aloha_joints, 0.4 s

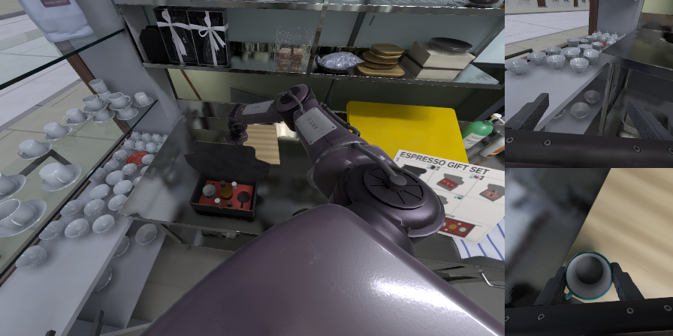R joints 82 38 -123 49 -39 8 -55, 661 -416 919, 33 -7 -94, -21 -98 0, 60. L joints -40 57 -13 94 21 25 -135, 407 373 909, 90 -33 -29, -35 -94 -4, 110. Torso joints 873. Base. Head -42 52. Camera 112 -50 1577, 45 -41 -79, -67 -74 0
[-0.700, 0.992, -0.235, 1.635, 0.366, 0.432, -2.351, 1.00, 1.440, 0.663, -2.151, 0.860, -0.676, 0.132, -0.964, 0.54, 0.873, 0.000, 0.000, 0.000, -0.733, 0.908]

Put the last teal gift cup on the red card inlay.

[-0.700, 0.992, -0.235, 1.635, 0.365, 0.432, -2.351, 1.00, 1.692, 0.817, -2.170, 1.146, -0.800, 0.143, -1.150, 0.45, 0.873, 0.000, 0.000, 0.000, -0.731, 0.908]
